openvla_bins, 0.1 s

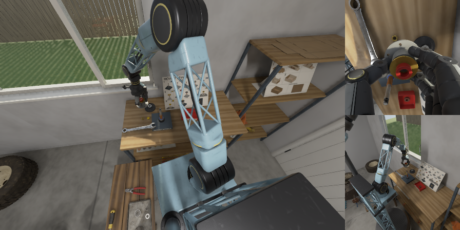R -244 -107 905, 0 59 80, 12 -80 59, 46, tips 0 -33 175, 30 20 177, 0 37 179, -30 20 177. Camera 855, 0 -60 -80

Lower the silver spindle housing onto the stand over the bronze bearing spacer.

143 128 117 128 128 128 53 128 128 128 128 128 128 128 128 128 128 128 128
